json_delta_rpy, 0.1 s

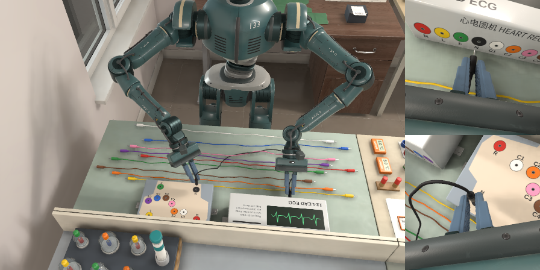R 572 -118 95, 48 42 -77, 66 -75 0, 10. L 559 230 44, 76 2 -64, 2 -100 -2, 11. Base. Camera 1301 48 1145, -66 -12 -74, -13 99 -4

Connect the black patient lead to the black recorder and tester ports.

{"right": {"position": {"x": 0.4, "y": -1.2, "z": -3.1}, "grip": 0.00}, "left": {"position": {"x": 2.2, "y": -1.3, "z": 0.0}, "rotation": {"roll": 0.0, "pitch": -0.4, "yaw": -0.1}, "grip": 0.00}}
